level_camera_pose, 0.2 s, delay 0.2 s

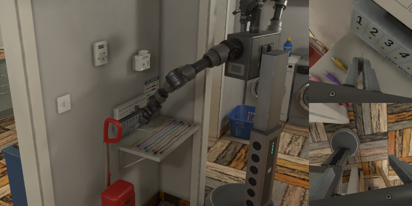R 660 300 2426, 0 100 0, 45 0 90, 110. L -130 861 1934, -64 77 8, 7 -5 100, 11. Base. Camera 966, 0 34 94, 100 0 0
R665575856500600500545500590110 L468715734436577508507495600011 B500500500

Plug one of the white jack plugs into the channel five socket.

R665575857500600500545500590110 L480711748441577524536499593000
